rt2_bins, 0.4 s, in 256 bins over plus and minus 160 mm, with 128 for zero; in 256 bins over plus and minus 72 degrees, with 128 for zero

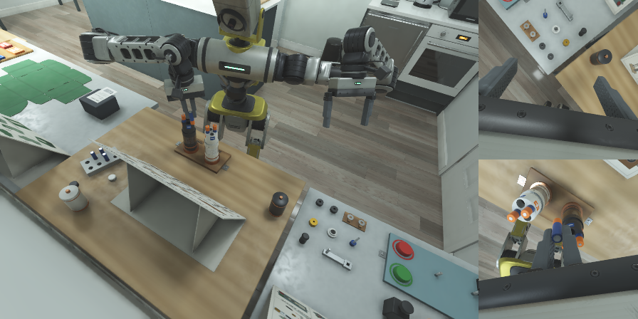R 327 -99 223, -4 8 -100, 40 -91 -9, 13. L 337 373 303, 45 16 -88, 34 -94 0, 110. Base. Camera 901 140 704, -65 -7 -75, -19 98 7

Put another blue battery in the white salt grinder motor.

0 117 166 134 129 129 133 237 128 128 128 128 128 128 0 128 128 128
